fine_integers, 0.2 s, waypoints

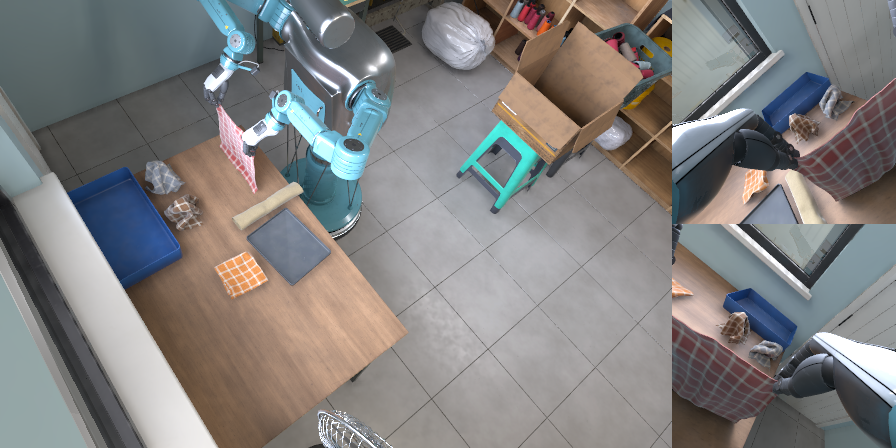R 424 -129 253, 6 8 -100, 100 -4 5, 0, tips 13 43 125, 17 52 125, 3 49 125. L 434 93 248, 6 -9 -99, -100 4 -6, 0, tips 17 -42 126, 26 -47 125, 5 -47 125. Base. Camera 932 908 1505, -39 -31 -87, -78 61 13
42379,-12917,25333,-22505,-21634,-1488,0,1261,4257,12501,1708,5151,12540,325,4940,12518,43398,9261,24782,21582,-22479,1596,0,1655,-4151,12592,2606,-4700,12452,466,-4676,12529,0,0,0

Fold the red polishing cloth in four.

43310,-12972,24813,-22544,-21682,-1731,0,1751,6564,11560,1915,3658,11903,431,4338,12181,44304,9160,24275,21623,-22548,1760,20,1728,-6665,11605,1907,-3593,11928,509,-4004,12150,1,5,0
